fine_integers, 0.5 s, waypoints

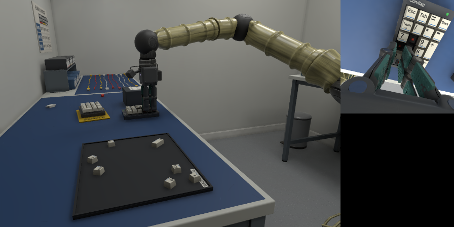R 758 -342 908, 0 0 -100, 31 -95 0, 15. Camera 652 521 1129, 3 -96 -28, -100 -3 -1
75822,-34212,90773,30990,4967,23,1477

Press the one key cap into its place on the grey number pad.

75811,-34240,90256,31008,4977,25,0
